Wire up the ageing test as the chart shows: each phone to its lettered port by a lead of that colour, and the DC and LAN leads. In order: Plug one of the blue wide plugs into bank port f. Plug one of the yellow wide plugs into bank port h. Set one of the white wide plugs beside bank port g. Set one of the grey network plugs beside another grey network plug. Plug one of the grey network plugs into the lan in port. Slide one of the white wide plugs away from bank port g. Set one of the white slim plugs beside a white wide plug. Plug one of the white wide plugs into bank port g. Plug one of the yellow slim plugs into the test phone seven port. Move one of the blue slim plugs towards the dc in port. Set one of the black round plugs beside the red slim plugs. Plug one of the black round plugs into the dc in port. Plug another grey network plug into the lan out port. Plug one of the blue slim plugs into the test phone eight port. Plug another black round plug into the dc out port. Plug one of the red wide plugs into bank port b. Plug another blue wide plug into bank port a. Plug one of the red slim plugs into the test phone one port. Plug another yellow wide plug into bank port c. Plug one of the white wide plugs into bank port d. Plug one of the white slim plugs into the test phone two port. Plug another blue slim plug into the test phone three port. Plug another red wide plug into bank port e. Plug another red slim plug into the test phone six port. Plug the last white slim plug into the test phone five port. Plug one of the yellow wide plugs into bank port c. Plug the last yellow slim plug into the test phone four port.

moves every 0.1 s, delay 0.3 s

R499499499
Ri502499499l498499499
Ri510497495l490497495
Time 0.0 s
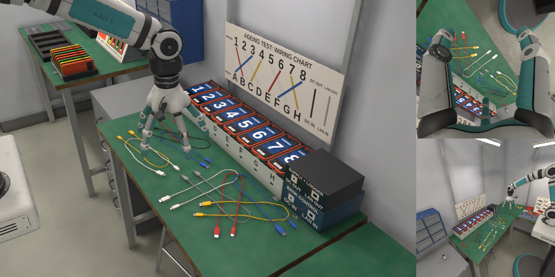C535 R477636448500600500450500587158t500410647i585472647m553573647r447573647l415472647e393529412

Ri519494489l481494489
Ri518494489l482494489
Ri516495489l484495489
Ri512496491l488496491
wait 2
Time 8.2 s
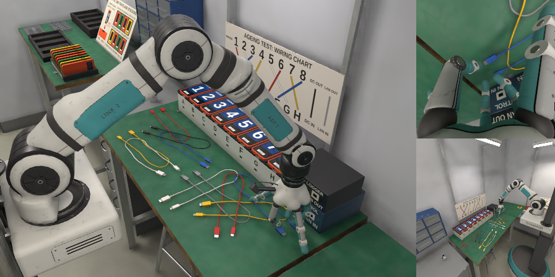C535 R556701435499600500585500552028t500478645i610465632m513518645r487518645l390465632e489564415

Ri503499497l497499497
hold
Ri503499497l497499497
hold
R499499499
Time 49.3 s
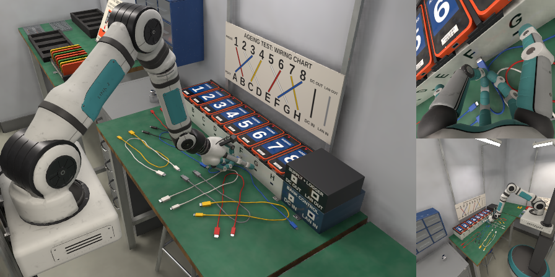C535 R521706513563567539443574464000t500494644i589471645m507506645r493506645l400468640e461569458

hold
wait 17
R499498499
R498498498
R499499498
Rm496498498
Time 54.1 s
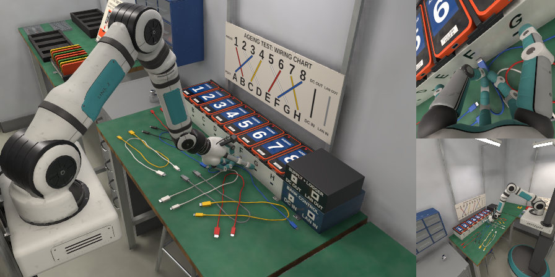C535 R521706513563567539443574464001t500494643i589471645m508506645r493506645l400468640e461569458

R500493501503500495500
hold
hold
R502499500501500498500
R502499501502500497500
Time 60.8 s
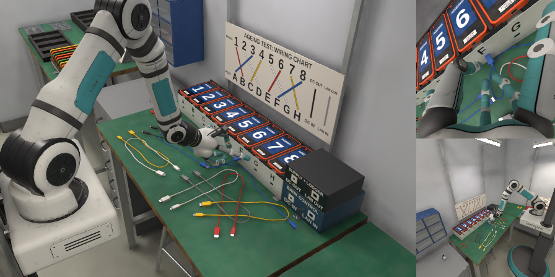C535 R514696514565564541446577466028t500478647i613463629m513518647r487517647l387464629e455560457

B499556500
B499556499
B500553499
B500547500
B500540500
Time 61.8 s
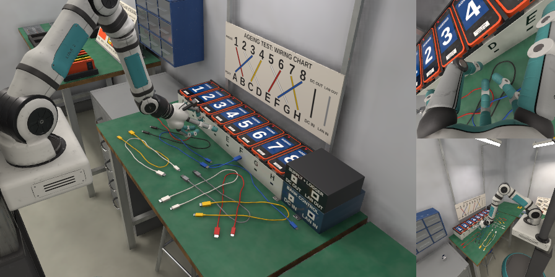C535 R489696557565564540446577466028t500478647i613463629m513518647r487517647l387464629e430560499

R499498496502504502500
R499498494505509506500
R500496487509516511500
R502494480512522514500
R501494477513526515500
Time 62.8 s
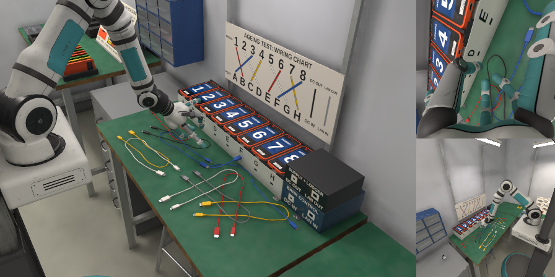C535 R489694545561574528421559517028t500478647i613463629m513518647r487517647l387464629e428554495

R502497477513529512500
R502497476513530511500
R502497476513531510500
R502498476513531509500m501501500
R502499476513531508500
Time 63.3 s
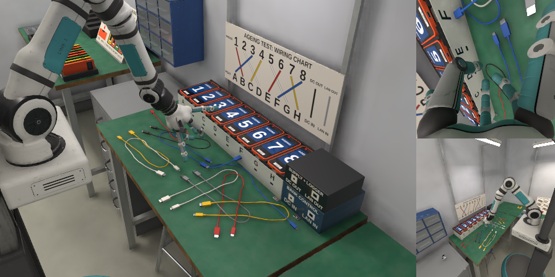C535 R490692533555582516435529571029t500477647i613463629m513518647r487518647l387464629e428549489

R502499476512531508500
R502499476512531507500
R502499476511531506500
R502500477510531506500
R502500477510532505500
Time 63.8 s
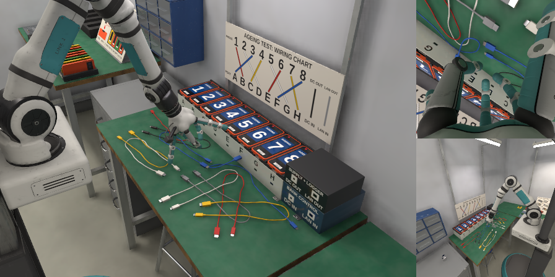C535 R491692520547588507485501599030t500477647i613463629m513519647r487518647l387464629e430546483

R502500477510532505500
R502501477510532505500t500499500r499501500
R502501477510532504500
R502501477509533504500
R501502477509533504500
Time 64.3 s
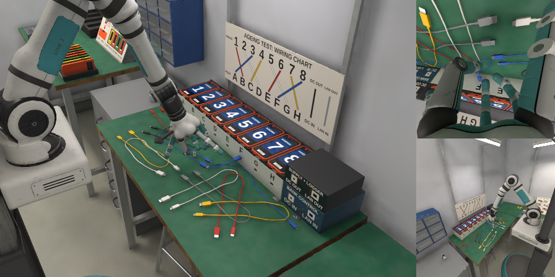C535 R492692508540592498544483588030t500477647i613463629m514519647r487518647l387464629e432545478

R502502477509532503500
R502502477508532503500
R502502477508533503500
R502503478508533503500
R501503478508533503500
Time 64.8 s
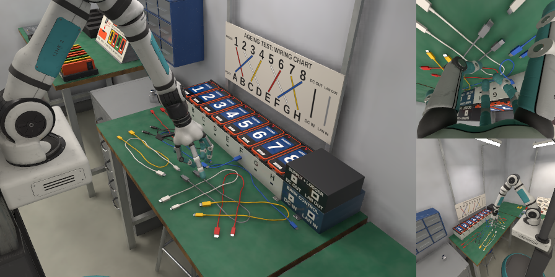C535 R493694496531595493587475542031t500476647i613463629m514519647r486519647l387464629e435544473

R501503477508533503500
R502504477508533503500
R502504477507533503500
R502504477506533503500
R502504477506533503500
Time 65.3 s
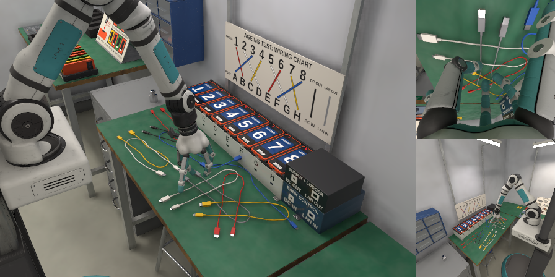C535 R494696485520598492596479479031t500476647i613463629m514519647r486519647l387464629e439544468

R502504477506533503500
R502505478506533504500
R501505478505533504500t500499500m501501500
R501505478504532504500
R501505479504529504500
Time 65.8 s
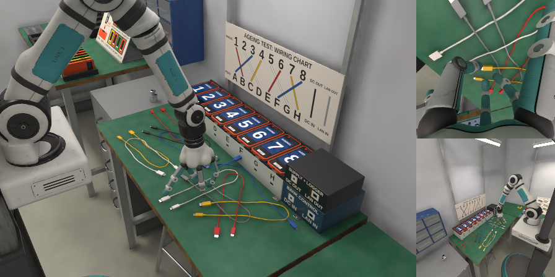C535 R495698473509599495565490425031t500476647i613463629m514519647r486519647l387464629e444546461

R501504484503522503500
R500502490502515502500
R499501495501507501500
hold
R499499499500500500500
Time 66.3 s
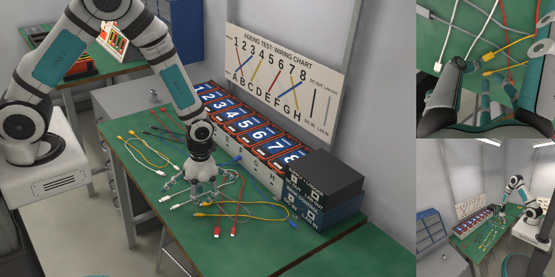C535 R496701463501600500520499402033t500476647i613463629m514520647r486519647l387464629e449548454

hold
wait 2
R503503503500501500500
R506508506500503500500
R508514508500504500500
R508517508500504500500
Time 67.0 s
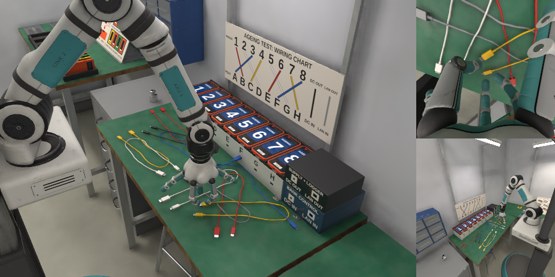C535 R495701462500600500516500401033t500476647i613463629m514520647r486519647l387464629e449548453

R506517506
R502515503
R500510500
R499506499
R500502499
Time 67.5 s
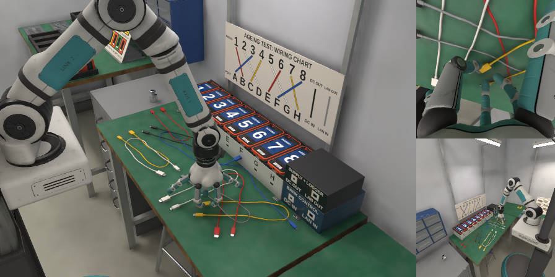C535 R499709466499600500510500401033t500476647i613463629m514520647r486519647l387464629e455555456

Rr500501500
Rt500502500m499499500r501499500
Rt500505500m497496500r503496500
hold
Rt500505500m497496500r503496500
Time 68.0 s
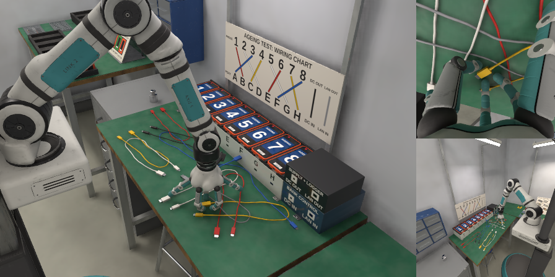C535 R500712466500600500510500401032t500476646i613463629m514519647r486519647l387464629e457557457

Rt500505500m497496500r503496500
Rt500505500m497496500r503496500
Rt500505500m497496500r503496500
Rt500500499m497496500r501500500
Rt500504498m498497498r503497498
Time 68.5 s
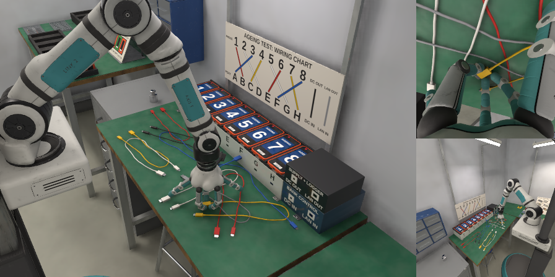C535 R500712466500600500510500401019t500483647i613463629m510515647r489514647l387464629e457557457

Rt500511493i497501503m495492494r506491494l504501504
Rt500518490i494502505m492487491r509487491l506502505
Rt500519488i493502506m491486490r509486490
Ri494502505r508486491l506502505
R498500499500501500500t500518489i494502505m493486491r507486491l506502505
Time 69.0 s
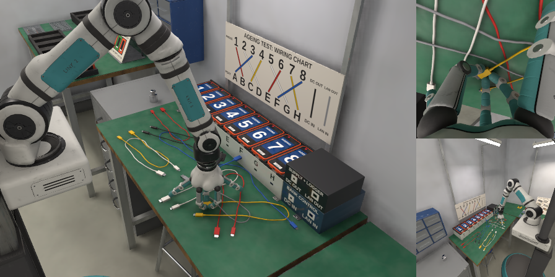C535 R500712466500600500510500401014t500485646i612464630m508512646r492512646l389464630e457557457

Ri494502505l506502504
R499500499i494502504l506502504
Rl507502504
Rr506486491l507502504
R499497499i496501503l507502504
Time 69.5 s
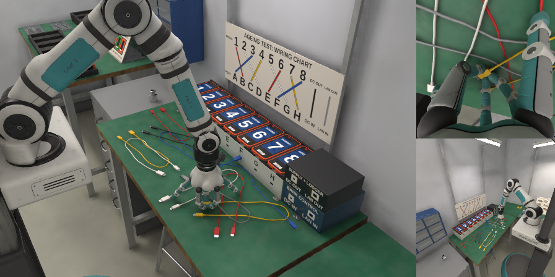C535 R500712466500600500509500400012t500486646i602467638m507512646r493512646l399467638e457557457

R498493499500499500500i495502503l507502504
R495489499500498500500i496501502m494486491r506486492
R490489498500497500500i500500499l504501502
R486495497500496500500i499500500
R485502497500495500500i497501502
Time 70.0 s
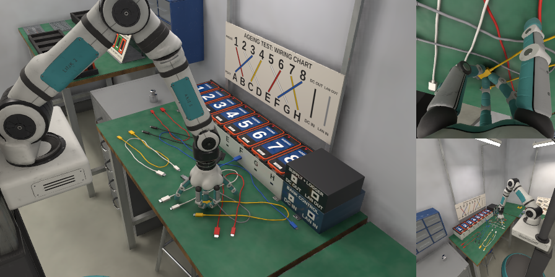C535 R499710466500600500511500401012t500486646i595469643m507512646r492512645l408470644e456556456

R489507498i495502503r505486491
R495509499
R498507499i499501500m495485491r505485491
Rm492487491r509487491
Ri499500500
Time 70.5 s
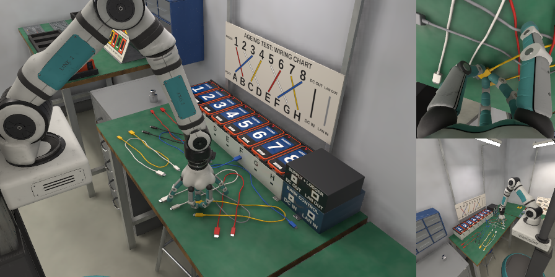C535 R493711465500600500517500401012t500485646i591470645m507512645r492512646l411471645e454554456

Ri497501501
hold
hold
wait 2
Ri498501501r508487491
Rt500512492i504499498m495491494r505491494l494498497
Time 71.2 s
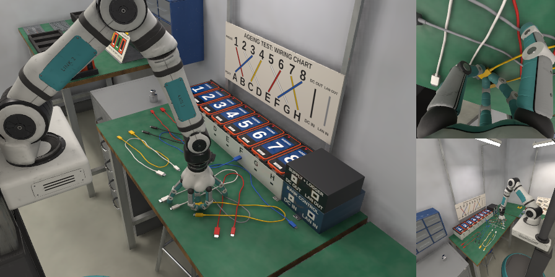C535 R493712465500600500516500401012t500485646i591470644m507512645r493512645l411471645e455555456

Rt500501498i512496493m501500499r499500499l485495491
Rt500493500i518494488m505506501r494506501l482494489
Rt500492501i514495490m506506501r494506501l484495489
Rt500493501i510497492m506506501r494506501l489497491
Rt500497501i506498495m503503501r498503501
Rm501501500r500501500l497499497
Rr500500501l497499497
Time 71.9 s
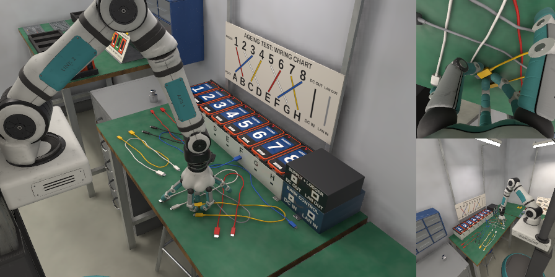C535 R493712465500600500516500401026t500478646i607465633m512517646r488517646l391465633e455555456

R501495500i501500499r500499500
R502489500500499500500t500498500m501501500r499501500
R504482500500497501500t500499500
R504479501500494502500l497499497
R504484501500487505500
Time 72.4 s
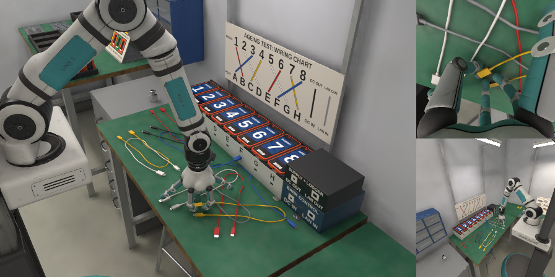C535 R493711465500600500516500401030t500477647i612463629m514518646r486519647l389464631e455555456

R501492501500480509500
R500497501501475512500
R499499501502472513500
R499500500503472513500
R499501500504472513500
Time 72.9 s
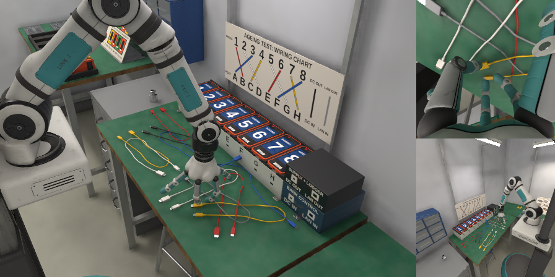C535 R495703466490600499539503408033t500476647i613464629m514519646r486520647l388464631e452552456

R500500500505473514500
R501500500507473514500
R501500499508474514500
R501500499509474514500
R502500499511475515500
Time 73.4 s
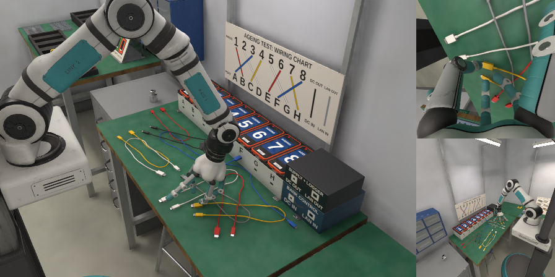C535 R494704467467594495577523441033t500476647i613464629m514520646r486520647l388464630e458559457

R503500499512476515500
R503500498512477515500
R503500498512479513500
R502501499510484510500
R501500499507490507500
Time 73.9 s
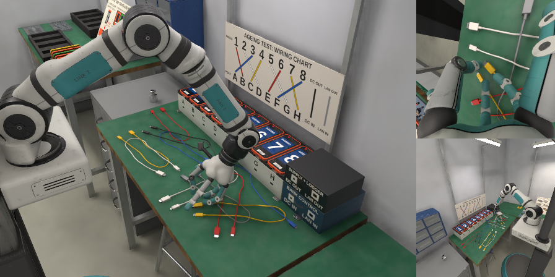C535 R495703466446584491584553488033t500476647i613464629m514520646r486520647l388464630e466570458

R500499500503495503500
R500499500
R500499500500500500500
hold
R499500499
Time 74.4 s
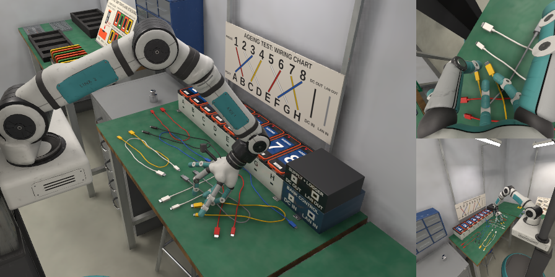C535 R496704466437577489576564513033t500476647i613464629m514520646r486520647l388464630e470578458

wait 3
R499499500
hold
hold
R499499500
hold
hold
R497506499500502500500
R495512499500503500500
R496513499
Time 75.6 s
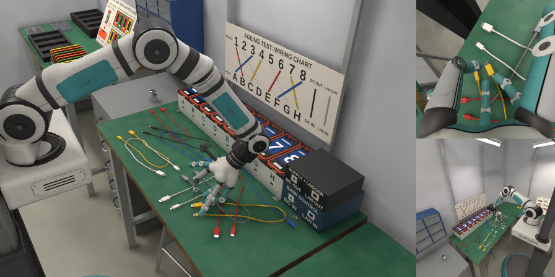C535 R496704466437577489576564513033t500476647i613464629m514520646r486520647l388464630e470578459

R499511500t500502500m499499500r501498500l499499499
R500507500t500502499r501498499
R500503500t500506498i498501502m497496499r503496498l501500501
R500501499t500503500i501500500m499499500r502498500l499500499
R500501499t500500501i500499500r501500500
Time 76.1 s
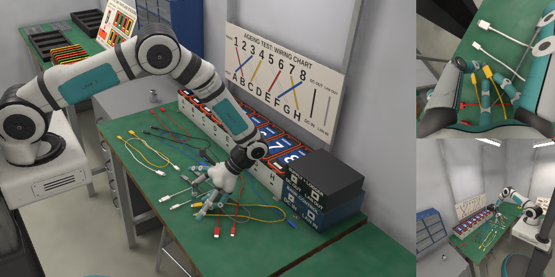C535 R495709466436577491576564511032t500476647i613464629m514519646r486520647l388464630e472582458

R500501499t500502499i498500502m498498499r502498499l501500500
R500502500t500504498i494502505m497497499r502497499l504501503
R501502500t500506497i494502505m496497498r503497498l506502505
R501502500t500502499i494502505m498499500r501499500l505502504
R501501500t500503499i494502505m498499500r502499500l503501502
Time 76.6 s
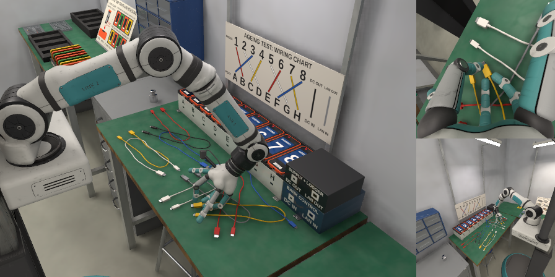C535 R495710466436577491576564511024t500480646i612463629m513515645r488516645l390464631e472583459

R501501499t500500501i494502505m500501501r500501501l501500501
R501502499t500502500i494502504m499500500r501500500
R501502500t500501500i494502504m499501500l498500499
R501502500t500502499i494502504m498501500r501500500l499500499
R501502500t500502499i494502504m498501500r502501500
